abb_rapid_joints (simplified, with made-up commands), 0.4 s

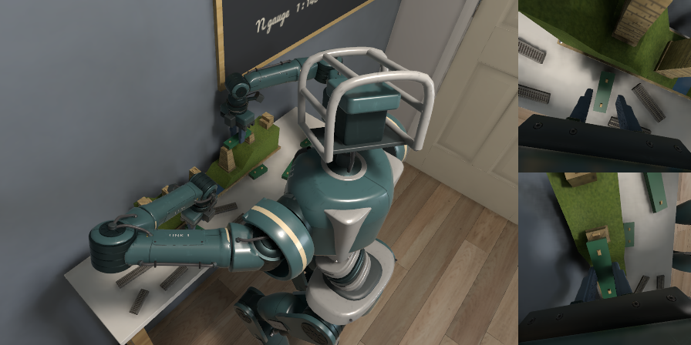R joints 98 30 -95 97 97 -88 -24, 462 -101 149, 0 0 -100, -100 -1 0, 27. L joints 105 51 -121 135 -109 70 96, 351 191 58, 19 3 -98, 16 -99 0, 42. Torso joints 329. Base. Camera -199 566 1034, 42 -51 -75, -74 -67 3
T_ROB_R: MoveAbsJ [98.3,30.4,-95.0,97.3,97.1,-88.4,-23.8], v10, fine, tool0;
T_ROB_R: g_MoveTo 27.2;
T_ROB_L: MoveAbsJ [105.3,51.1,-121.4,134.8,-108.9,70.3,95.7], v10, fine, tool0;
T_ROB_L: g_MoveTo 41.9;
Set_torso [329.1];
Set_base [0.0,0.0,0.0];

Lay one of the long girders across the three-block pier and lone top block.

T_ROB_R: MoveAbsJ [97.6,30.4,-95.4,97.4,96.5,-87.9,-23.7], v20, fine, tool0;
T_ROB_R: g_MoveTo 0.0;
T_ROB_L: MoveAbsJ [104.9,50.9,-121.5,134.5,-109.3,70.1,95.7], v10, fine, tool0;
Set_base [-0.2,0.1,0.0];
